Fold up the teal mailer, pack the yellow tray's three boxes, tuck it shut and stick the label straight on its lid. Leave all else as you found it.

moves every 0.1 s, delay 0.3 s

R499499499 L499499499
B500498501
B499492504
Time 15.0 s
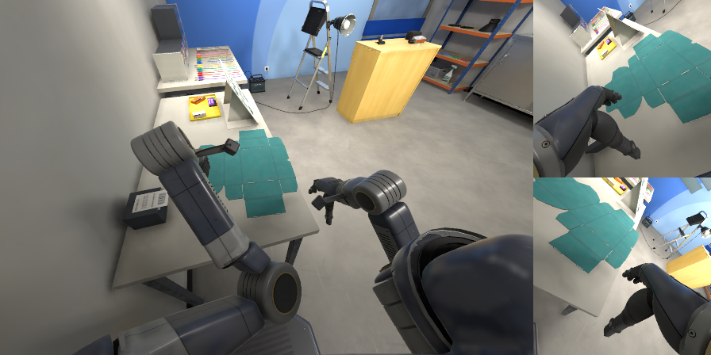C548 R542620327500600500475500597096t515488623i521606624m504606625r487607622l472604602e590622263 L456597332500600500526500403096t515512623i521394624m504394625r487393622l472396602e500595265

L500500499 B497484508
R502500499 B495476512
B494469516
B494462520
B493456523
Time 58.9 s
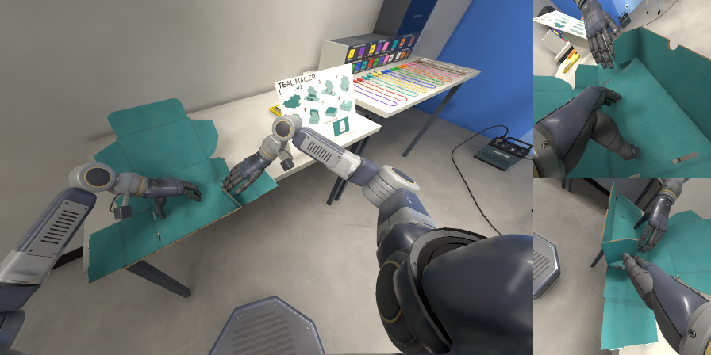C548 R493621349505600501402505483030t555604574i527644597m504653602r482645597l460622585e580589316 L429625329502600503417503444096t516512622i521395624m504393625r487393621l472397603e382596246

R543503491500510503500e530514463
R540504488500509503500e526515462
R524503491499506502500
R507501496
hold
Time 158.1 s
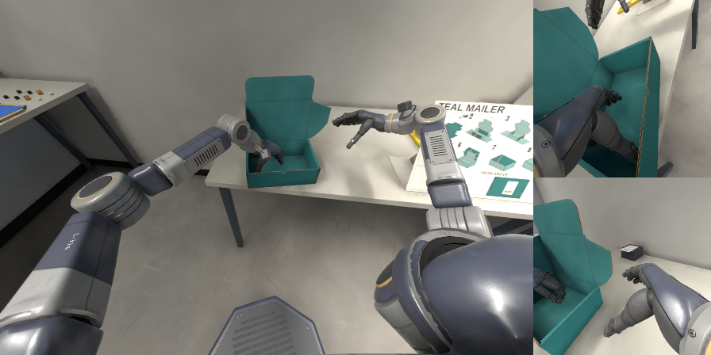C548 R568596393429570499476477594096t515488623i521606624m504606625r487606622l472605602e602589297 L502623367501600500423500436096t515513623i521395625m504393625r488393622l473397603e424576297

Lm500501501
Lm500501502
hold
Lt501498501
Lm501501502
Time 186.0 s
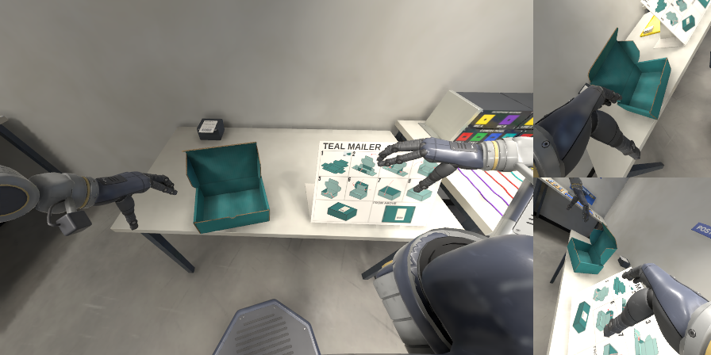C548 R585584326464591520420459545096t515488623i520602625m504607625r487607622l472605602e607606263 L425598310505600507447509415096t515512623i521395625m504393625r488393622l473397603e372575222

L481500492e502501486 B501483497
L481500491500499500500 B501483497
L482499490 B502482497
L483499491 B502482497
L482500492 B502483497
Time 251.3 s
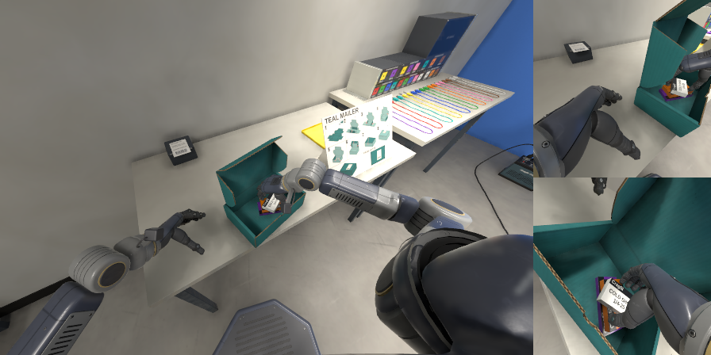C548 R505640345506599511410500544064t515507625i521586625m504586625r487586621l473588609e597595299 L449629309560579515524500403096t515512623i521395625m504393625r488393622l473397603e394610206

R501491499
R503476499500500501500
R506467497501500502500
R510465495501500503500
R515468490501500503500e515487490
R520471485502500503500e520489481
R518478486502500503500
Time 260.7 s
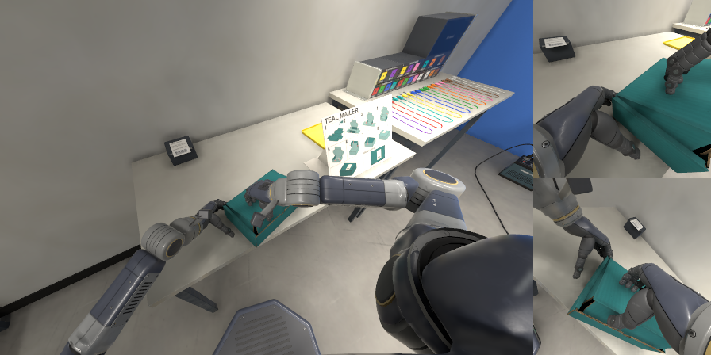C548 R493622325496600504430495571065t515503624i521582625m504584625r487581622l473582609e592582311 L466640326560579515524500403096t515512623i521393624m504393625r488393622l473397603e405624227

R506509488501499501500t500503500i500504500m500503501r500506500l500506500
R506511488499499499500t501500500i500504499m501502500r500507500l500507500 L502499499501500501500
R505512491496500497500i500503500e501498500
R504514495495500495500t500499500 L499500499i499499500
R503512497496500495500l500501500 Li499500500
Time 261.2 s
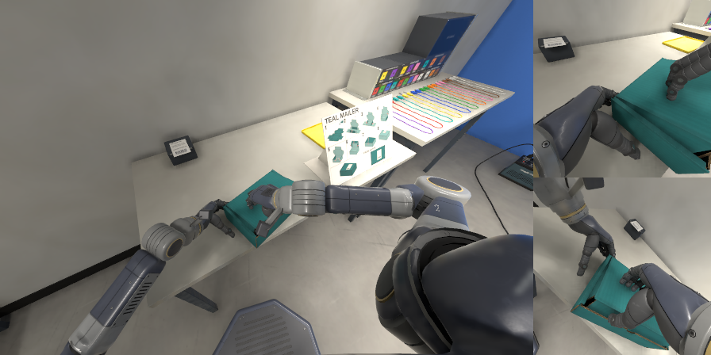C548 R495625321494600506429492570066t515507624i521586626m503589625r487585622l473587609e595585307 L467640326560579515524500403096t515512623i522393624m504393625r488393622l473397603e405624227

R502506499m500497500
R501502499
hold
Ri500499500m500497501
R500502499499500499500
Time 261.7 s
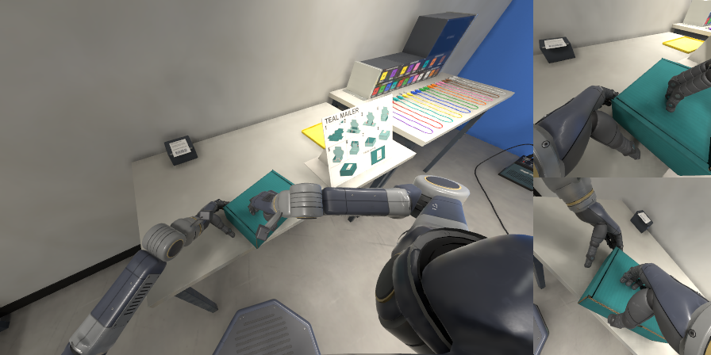C548 R497629319499600501429499570069t515506624i521589626m504589625r487588622l473591609e595584307 L467640326560579515524500403096t515512623i522394624m504393625r488393622l473397603e405624227

hold
hold
R501496499t500505500i500495500m500494500r500495500l500495501 L486494493t500492501i499513501m500509500r500508500l500507504
R501489499m500495500 L472486487t500488501i499516501m500513500r500512500l500510505
R499485499i500495500m500495500r500495500l500496500 L468475487t500487501i500514500m500513500r500511500l500510505
R500486499t500504500i500495500m500495500r500495500l500497500 L471468491t500487500i500512500m500512500r500511500l500511503e475479495
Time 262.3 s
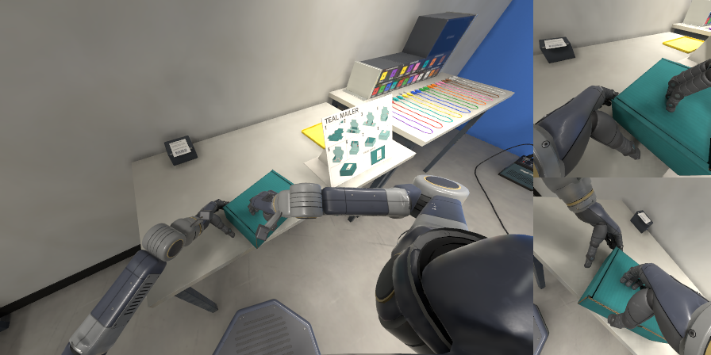C548 R497629320499600501429499570068t515506624i521588625m504589625r487588622l473591609e594584308 L467640326559579515524500403096t515512623i522394624m504393625r488393622l473397603e405624227

R502488503500498500500t500504500i500495500m500495500r500495500l500497500 L476467497t500487500i500513500m500512500r500512500l500511502
R505489507500496500500t500504500i500495500m500495500r500495500l500496500 L481471503t500488500i500513500m500512500r500512500l500513500
R509490514500493500500t500504500i500495500m500495500r500495500 L486482509500499501500t500488500i500511500m500512500r500512500l500510500
R512490520500489500500t500504500i500495500m500495500r500495500l500497500 L489492514501498502500t500490500i500505500m500511500r500511500l500503500
R516490527499485500500t500504500i500495500m500495500r500495500l499497500 L489496519503497504500t500497500i500503500m500505500r500505500l500503500
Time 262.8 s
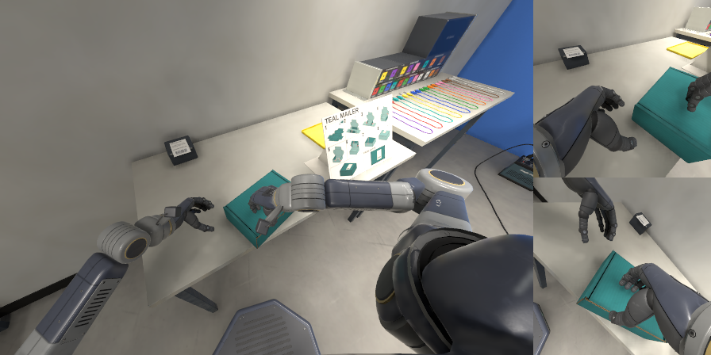C548 R497623320500600500428500569053t515512624i521580625m504580625r487580622l473584610e595581309 L452627322559579515525501403064t515493624i521417625m504413625r488411622l473415610e394614222

R520491533499482500500t500504500i500495500m500495500r500495500l499496500 L487497524504496507500t500498500m500504500r500504500
R523492539499478501500t500504500i500495500m500495500r500495500 L484498529505494510500m500501500e496493522
R526492544499475501500t500504500i500494500m500495500r500495500l500496500 L483498532507493512500t501490498i500505499m500503499e498494524
R528493549500472500500t500504500i500494500m500495500r500495500l500496500 L482498535508491515500t500497500i500501500m500501500e501497526
R529494551500470500500t500505500i500494500m500495500r500495500l500496500 L481498538509490516500i500499500e504499528
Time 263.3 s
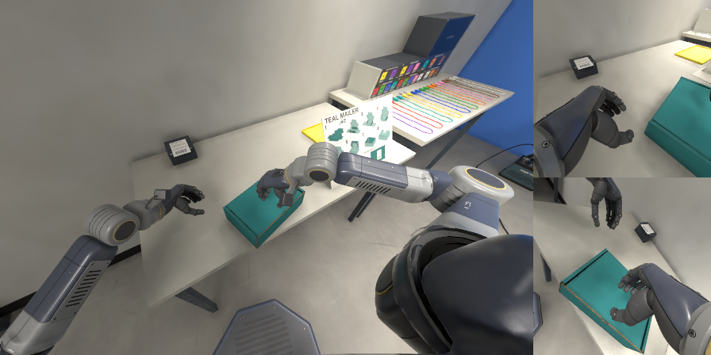C548 R506618335501600499412501547038t515519624i521572626m504571625r487572622l472577609e604573302 L443622333552583521529507405040t515482624i521427625m504427625r488425622l473425609e389610233

R528495548499472501500t500505500i500494500m500495500r500495500l500496500 L481498537509491516500m500499501
R526497544499475501500t500505500i500494500m500495500r500495500l500495500 L483499534509491515500t500502500
R523497540500477500500t500505500i500494500m500495500r500495500l500495500 L483499533509490515500t500501500
R515498525500485500500t500505500i500494500m500495500r500495500l500495500 L479500541510488519500e513500530
R505499508t500505500i500494500m500495500r500495500l500494500 L474501551512486523500e516496538
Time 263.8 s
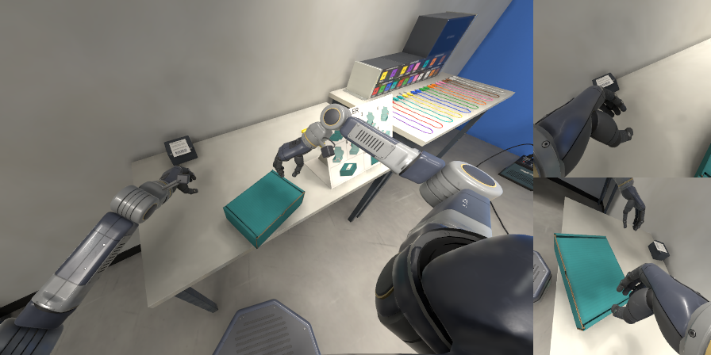C548 R521614361500600496400500498023t515525625i521563626m504564625r487564622l472572609e595574310 L432621353522589540539530413036t515478624i521428625m504428625r488426622l473425609e392609246

R502500500501500499500t500505500i500494500m500495500r500495500l500494500 L472500556514485525500e522495542
R501499499t500505500i500494500m500495500r500495500l500494500 L473501557514485525500e526492544
Rt500505500m500495500r500495500l500494500 L482500540511490518500
Rt499505500m500495500r500495500l500494500 L493500516505496508500
Rt499506500r500497500l500494500 L497499501
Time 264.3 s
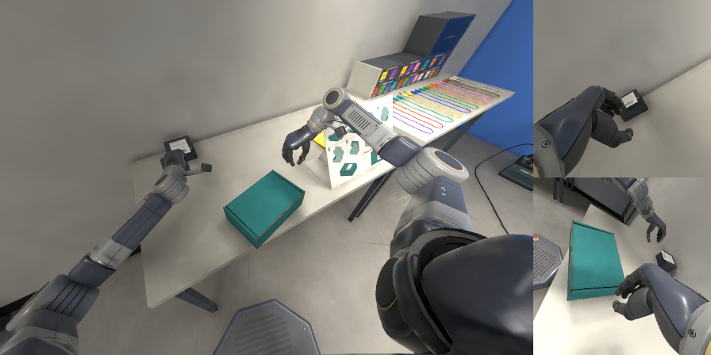C548 R526614370500600496402500481009t515532625i521555626m504557625r487557622l472564610e589572315 L419621377482581556540558430037t515479624i521427625m504427625r488427622l473425609e399608262

Rt500506500l500495500
Rt500504499i500499499
Rt501510497i500494498m500498499
Rt502520491i499489495m500495497
L499501499501500500500t500498500i500501500m500503500r500503500l500502500
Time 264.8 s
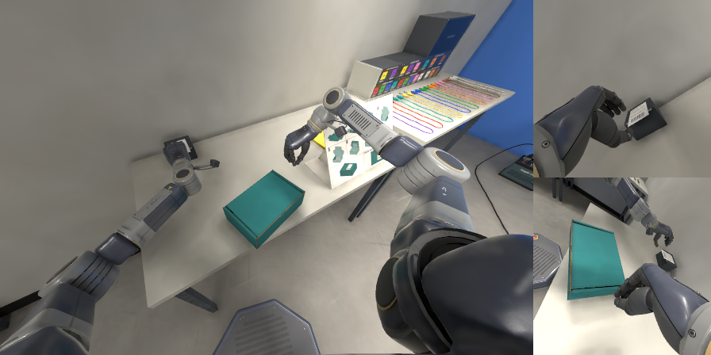C548 R526614370501600497402500481000t515539625i521551626m504550626r487551622l472554610e589572315 L413621388464571561536571439037t515479624i521427625m504427625r488427622l473425609e404606270

Rt501508497i499494498m500498499 L495512504507499504500t500497499m500501499r500504500l500503500
Rt501500500i500497499m501500500 L491526511515499509500t501486497i500506499m500504499
Ri500497499 L491530517516500509500t500498500i500503500m500502500
Rt501501499 L489524521512501507500t501492499i500504500m500503500
L486514524507501504500t499505502i500499501m500500501
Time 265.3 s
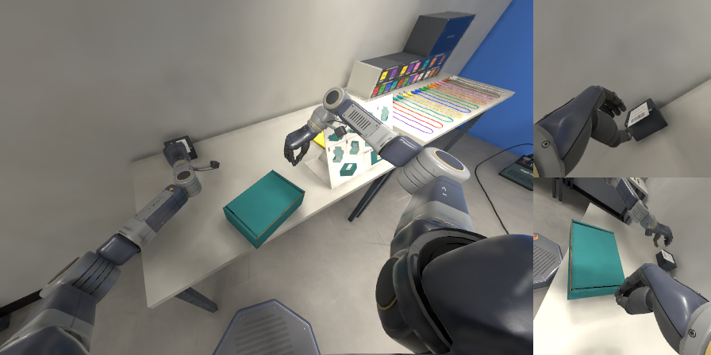C548 R526614370501600497402500481000t514544623i521552626m504549625r487551622l472553610e589572315 L412623389462567564535574442034t515478624i521428625m504429625r488429622l473427609e405607270

Ri501500500 L483507526
Rm499500500 L486502520i500499500
L491499511t500502500
L495499505
Rt500503499 L496498502
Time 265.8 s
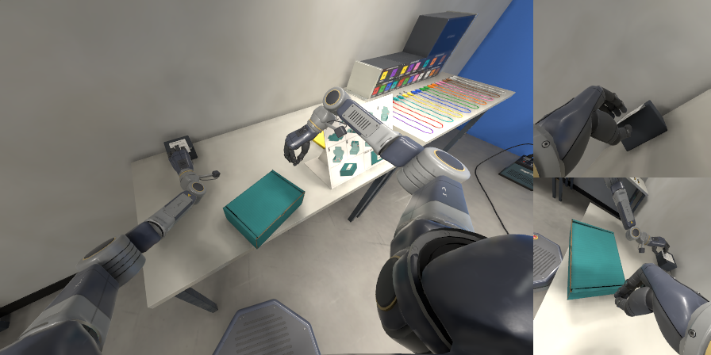C548 R526614370501600497402500481000t514540624i521549625m505549625r487551622l472553610e589572315 L405634402456550575525587457027t515473624i521431625m504431626r488430622l473428609e416604280

L498498500
Ri500501500 L499499499
hold
hold
Rt501503499
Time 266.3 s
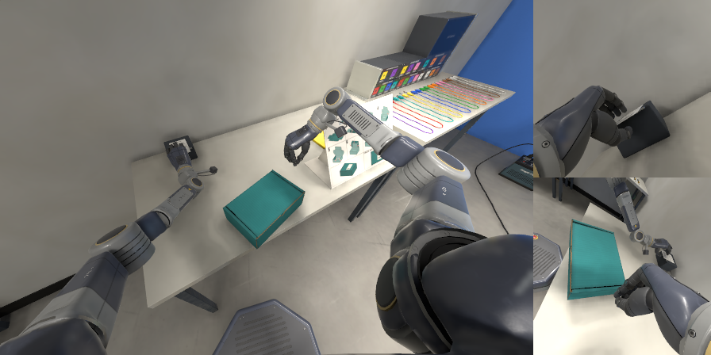C548 R526614370501600497402500481000t514540624i522549625m504549625r487551622l472553610e589572315 L402633406456550575525587457029t515475624i521431625m504431626r488430622l473428609e420601285

hold
hold
L500498497
hold
L499499497
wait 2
Lt500495500i500504500m500506499r500505500l500505500
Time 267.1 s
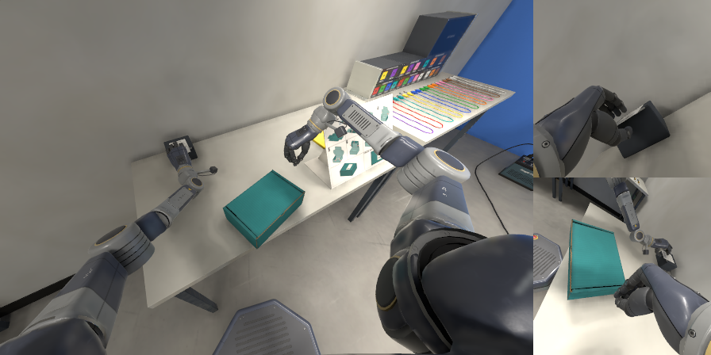C548 R526614370501600497402500481000t514540624i522548625m504549625r487551622l472553610e589572315 L402633406456550574525587457029t515475624i521431625m504431626r488430622l473428609e420601284

hold
Li500504500m500506500r500505500l500505500
Lt500496500i500504500m500505500r500505500l500505500
Lt500496500i500504500m500505500r500505500l500505500
Li500504500m500505500r500505500l500505500
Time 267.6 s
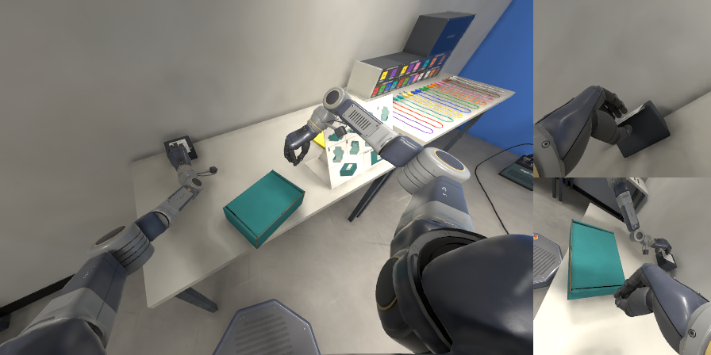C548 R526614370501600497402500481000t514540624i522548625m504549625r487551622l472553610e589572315 L402633406456550574526587457020t515471624i521435625m504437625r488435622l473433609e420601284

Lt500496500i500504500m500505500r500505500l500505500
Lt500496500i500504500m500505500r500505500l500505500
Lt500496500i500504500m500505500r500506500l500505500
Lt500496500i500504500m500501500r500506500l500505500
Lt500496500i500505500l500505500
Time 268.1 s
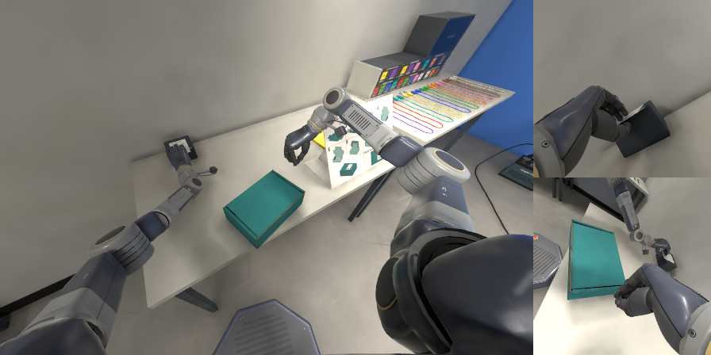C548 R526614370501600497402500481000t514540624i522548625m504549625r487551622l472553610e589572315 L402633406456550574526587457008t515465624i521441625m504444625r488443622l473441609e420601284

Lt500495500i500505500
Lt500494500r500501499
Lt500496498i500502499m500502499r500502499l500502500
R499500499 Lt501491497i500504498m500503499
Rt500503499 Lt501488495i500506497m501504498
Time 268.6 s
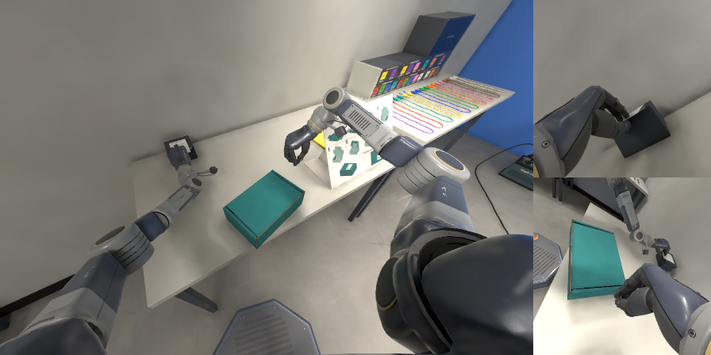C548 R526614370501600497402500481000t514540624i522548625m504549625r487551622l472553610e589572315 L402633406456550575525587457003t515463625i521445626m504444626r488447622l473447609e419602284

Ri500502500 Lr500502499
Li499507497m500504498l500501500
Lr500503499
hold
hold
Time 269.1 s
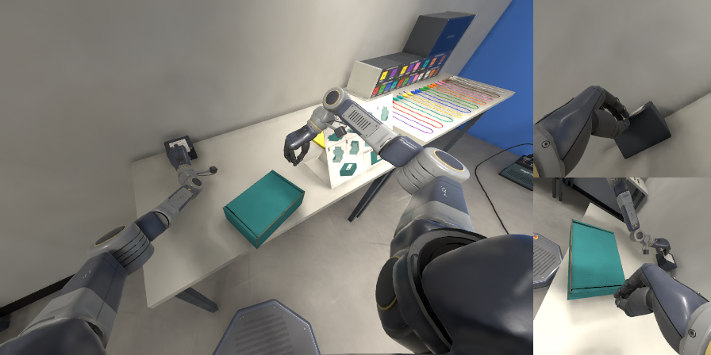C548 R526614370501600497402500481000t514539624i521549625m504549625r487551622l472553610e589572315 L402633406456550575525587457000t515459624i521446625m504445625r487448622l472449609e420601284

L499490499r501503499
L498479501
L497472503m501503499
L496471503
L497472502e492490502
L498473501e492491502
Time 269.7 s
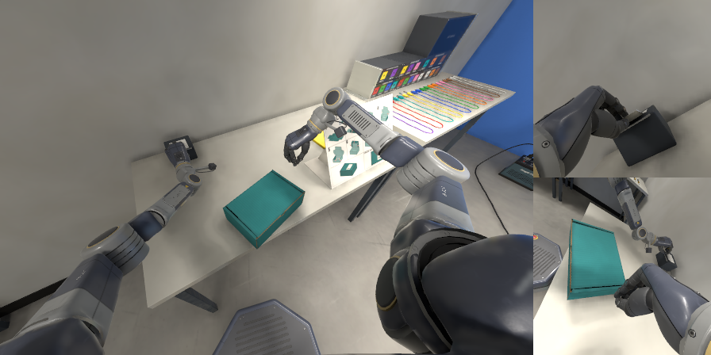C548 R526614370501600496402500481000t514539624i521549625m504549625r487551622l472553610e589572315 L402626407456550574526586457000t515458623i521447625m504447625r488451621l472449609e416600283

L499473500e492492502
L500473499
L500472499
L500474499
L500484498
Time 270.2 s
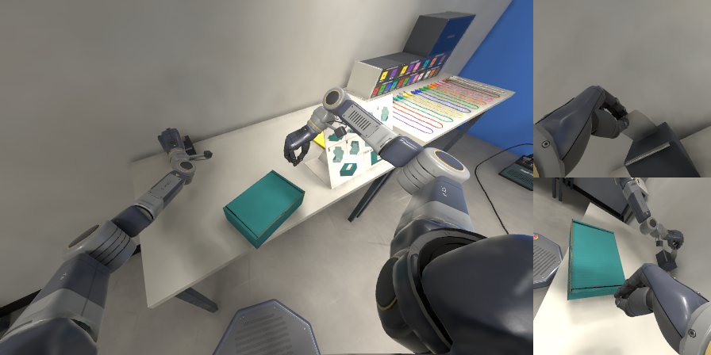C548 R526614370501600496402500481000t514539624i521549625m504549625r487551622l472553610e589572315 L401612408456550574526586457000t515458623i521447625m504447625r488451621l472449609e411596283

L499494498
hold
hold
hold
hold
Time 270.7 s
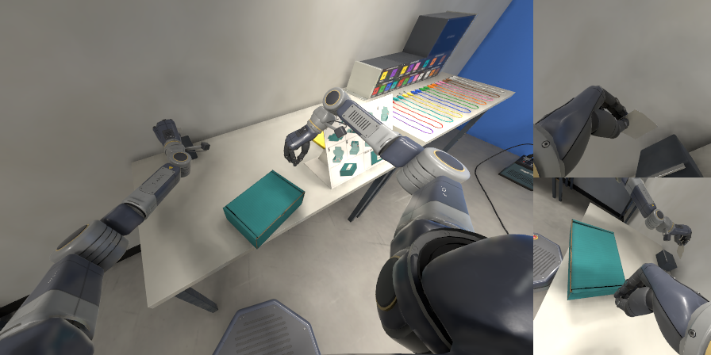C548 R526614370501600497402500481000t514539624i521549625m504549625r487551622l472553610e589572315 L401605408456550574526586457000t515458623i521447625m504447625r488451621l472449609e409595282

B498498503
B493493513
B486486528
B479479542
B473472553
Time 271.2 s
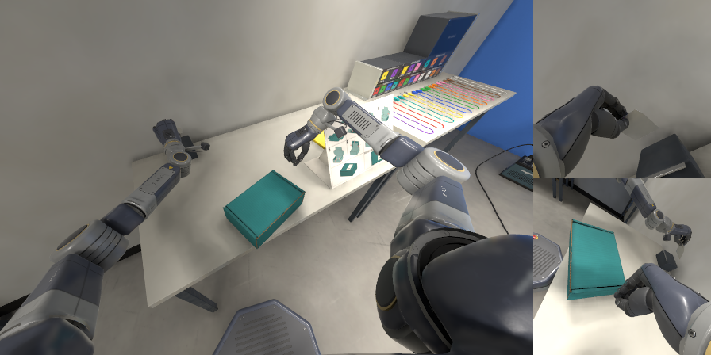C548 R526614370501600496402500481000t514539624i521549625m504549625r487551622l472553610e590572314 L401605408456550574526586457000t515458623i521447625m504447625r488451621l472449609e409595283

B469467562
B466463568
B465462572
B465462572
B466463569
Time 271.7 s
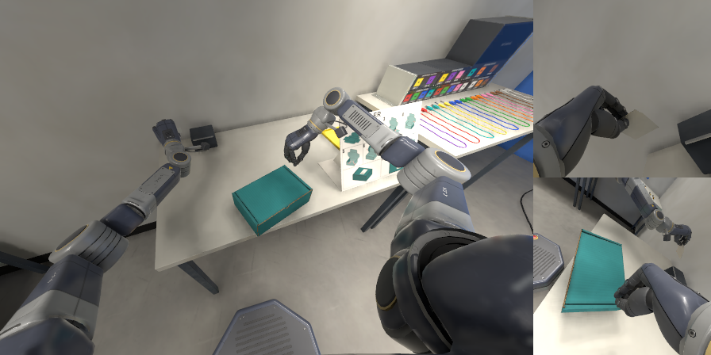C548 R526614370501600497402500481000t514539624i521549625m504549625r487551622l472553610e590572315 L401605408456550575526587457000t515458623i521447625m504447625r488451621l472449609e409595282

Lt502493498m500503499 B468466563
B473471555
B479478544
B485485531
B492492516
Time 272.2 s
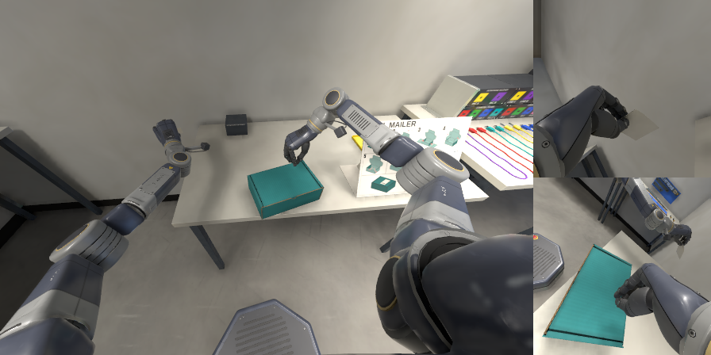C548 R526614370501600497402500481000t514539624i521549625m504549625r487551622l472553610e588572316 L400604409456550575525587457000t515459624i521447625m504447625r488451621l472449609e408595283

hold
hold
hold
hold
hold
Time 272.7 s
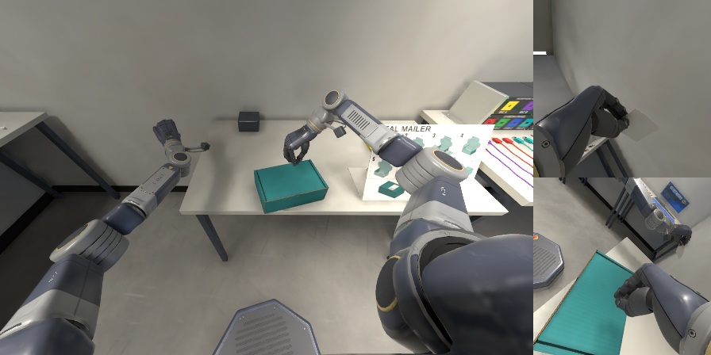C548 R526614370501600496402500481000t514539624i521549625m504549625r487551622l472553610e589572315 L401605408456550574525586457000t515459624i521447625m504447625r488451621l472449609e409595283

hold
hold
hold
hold
hold
R518499504500504499500 L521498490500501500500
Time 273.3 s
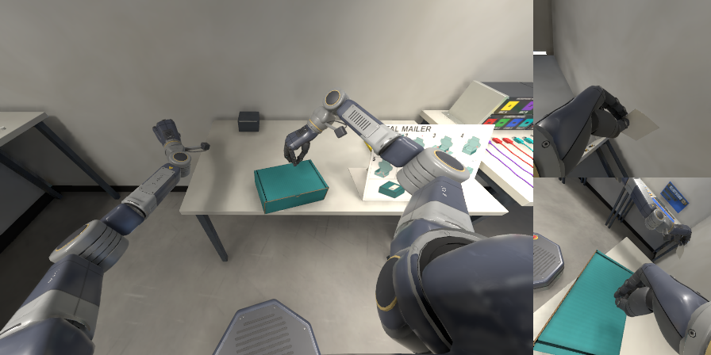C548 R526614370501600497402500481000t514539624i521549625m504549625r487551622l472553610e589572315 L401605408456550574526586457000t515459624i521447625m504447625r488451621l472449609e409595282

R535498511499508499500 L543498482500503500500
R543498513499510499500e509494495 L552499480500503500500
R543499513499510498500 L550499480500503500500
R542499513498511498500 L550499480500503500500
R537498512498510498500 L549499481500503500500e511507502
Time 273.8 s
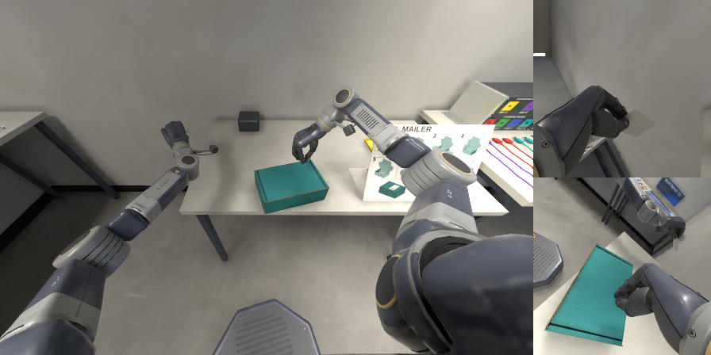C548 R538614374502600495400501490000t514540624i521549625m504549625r487551622l472553610e593571313 L415604403458550576524586456000t515459624i521447625m504447625r488451621l472449609e410599280

R523498507 L549499481500503500500e513505504
L550499480500503500500e515505504
L550499480500503500500
R499500498t501503499 L549499481500503500500
L548498481501503500500
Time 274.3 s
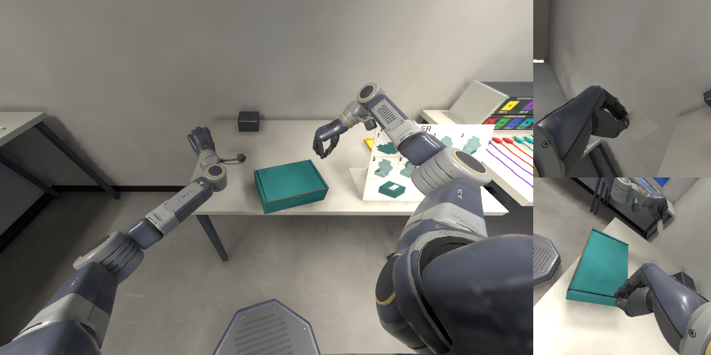C548 R553614379503600492400503504000t514540624i521549625m504549625r487551622l472553610e594569311 L440604394462550578522586455000t515459624i521447625m504447625r488451621l472449609e414603280

L549499480500503500500
L549499480500503500500e523500509
L550498480500503500500e525498510
L549498481500503500500e528498508
L549498481500503500500e530497507
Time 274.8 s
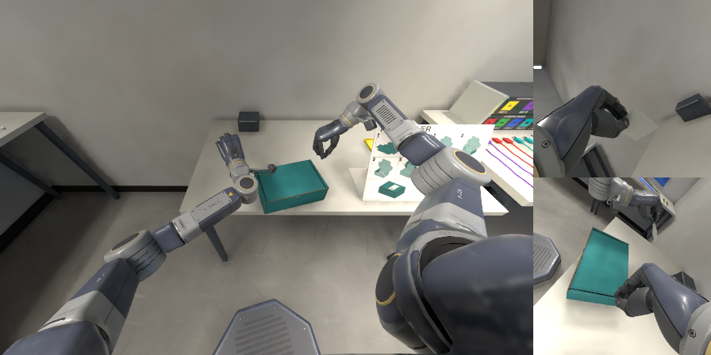C548 R553614379503600493400504503000t514540624i521549625m504549625r487551622l472553610e594569312 L471604383467550580519587454000t515459624i521447625m504447625r488451621l472449609e428606284

L549499480500503500500e531496506
L549499480500503500500e533496505
L549498481500503500500e535495504
L549498481500503500500e536494503
L549498480501504500500e537493501
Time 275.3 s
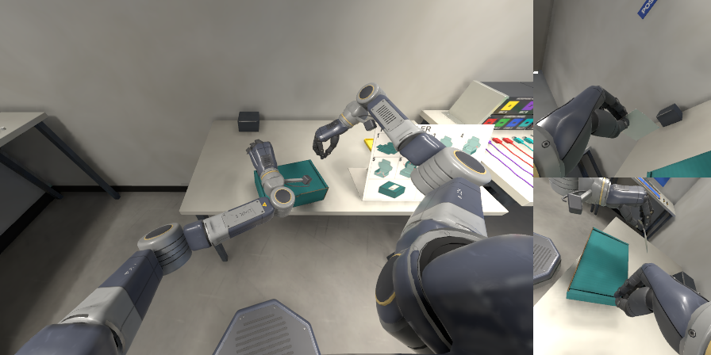C548 R553614379503600493400504503000t514540624i521549625m504549625r487551622l472553610e594569312 L496604374471550582516586453000t515459624i521447625m504447625r488451621l472449609e440606287

L546499481
L528499488500502499500
hold
hold
hold
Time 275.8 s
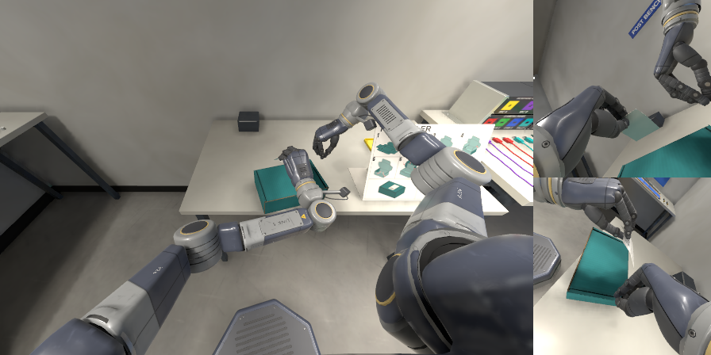C548 R553614379503600493400504503000t514540624i521549625m504549625r487551622l472553610e593569312 L523603364476550583514587452000t515459624i521447625m504447625r488451621l472449609e462602287

hold
hold
R500498498 Lt500493497m500503498
R499498498
R498498498i500501500
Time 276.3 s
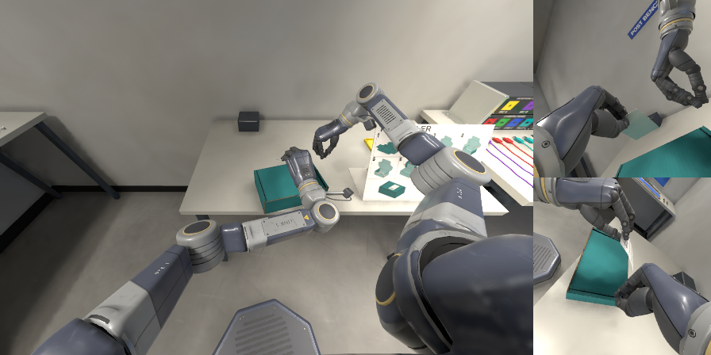C548 R553614379503600493400504503000t514540624i521549625m504549625r487551622l472553610e594569312 L523603364477550583514587452000t515459624i521447625m504447625r488451621l472449609e462602287

hold
hold
hold
L499505500
L499512501
L499514500
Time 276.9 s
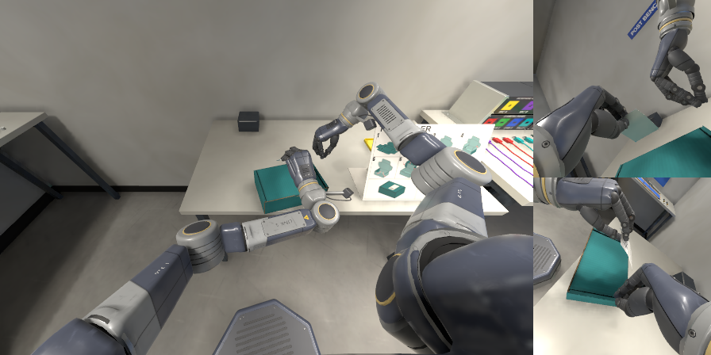C548 R553613379503600493400504503000t514539624i521548625m504549625r487551622l472553610e594569312 L523603364477550583514587452000t515459623i521447625m504447624r488451621l472449609e462602287

L499513499
L500513496
L500513493
L501511491
L502510491
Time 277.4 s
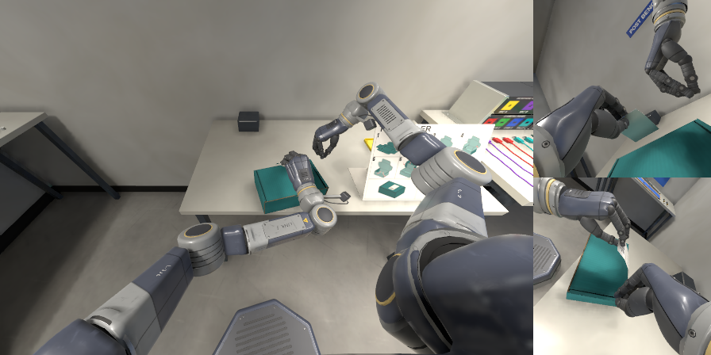C548 R553613379503600493400504503000t514539624i521548625m504549625r487551622l472553610e594569312 L522609365477550583514587452000t515459623i521447625m504447624r488451621l472449609e462604286

L502511490
L501511490
L501510491
L501511491
L501512491
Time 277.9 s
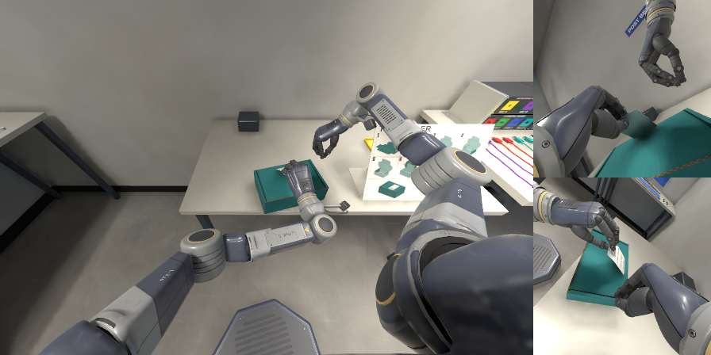C548 R553613379503600493400504503000t514539624i521548625m504549625r487551622l472553610e594569312 L524617360477550583514587452000t515459623i521447625m504447624r488451621l472449609e463607283

Ri501502500 L501512492
L501512493
L501512494
L500507496
hold
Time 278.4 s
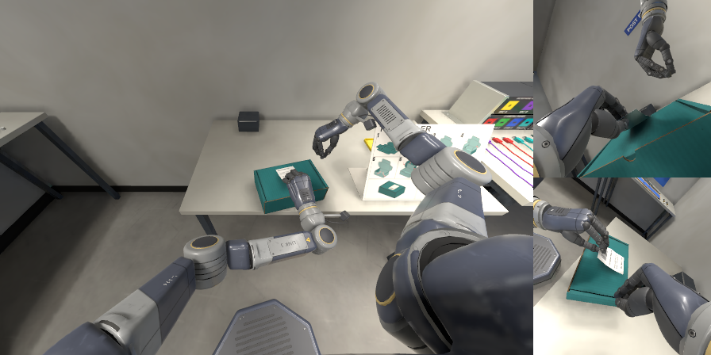C548 R553613379503600493400504503000t514539624i522548625m504549625r487551622l472553610e594569312 L525623356477550583514587452000t515459623i521447625m504447624r488451621l472449609e465609280

hold
hold
hold
Ri500502500
L498499500
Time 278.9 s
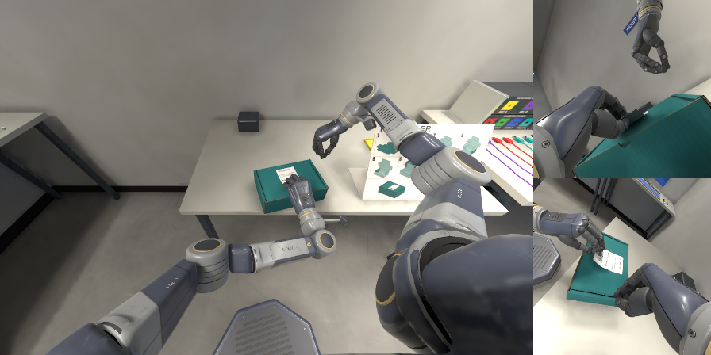C548 R553613379503600493400504503000t514539624i522548625m504549625r487551622l472553610e594569312 L525626355477550583514587452000t515459623i521447625m504447624r488451621l472449609e465610280

hold
hold
hold
R480501495
R461503492500501500500e496504502
R456506490e495505503
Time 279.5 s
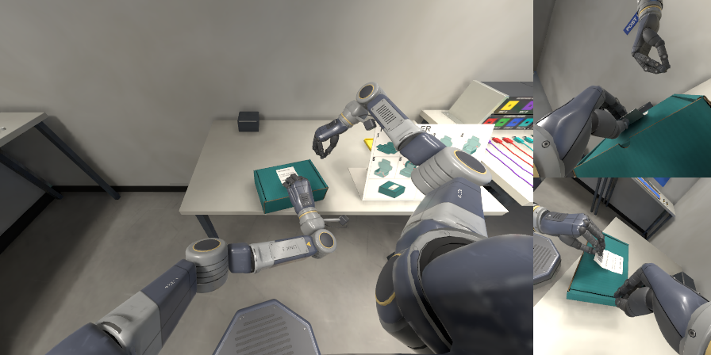C548 R553613379503600493400504503000t514539624i522548625m504549625r487551622l472553610e594569312 L525626356477550583514587452000t515459623i521447625m504447624r488451621l472449609e465610280

R459509490e493507504
R462512491e492510503
R465515491e491510504
R469520491e491512504
R473523492e491513503 Lt501494498i500506498m500502499
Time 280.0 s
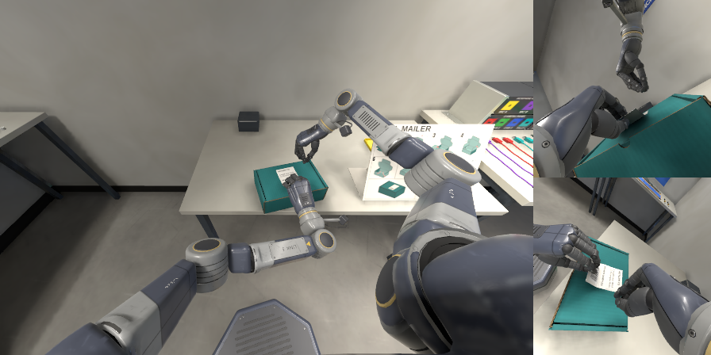C548 R534617375504600492400504504000t514539624i522548625m504549625r487551622l472553610e592572313 L525626356477550583514587452000t515459623i521447625m504447624r488451621l472449609e465610280

R484519495
R494512497
R500507498
hold
R500493499
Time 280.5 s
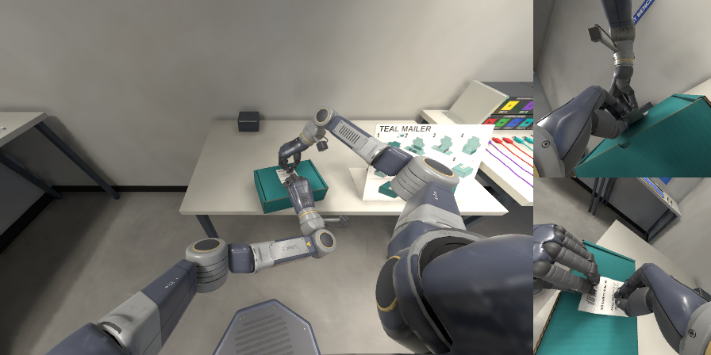C548 R521628372503600492400504504000t514539624i522548625m504549625r487551622l472553610e588578314 L525626356477550583514587452000t515459623i521448625m504447624r488451621l472449609e465610280

R500486498
R502487490
R504494482
R503502486
R500508494e502503497
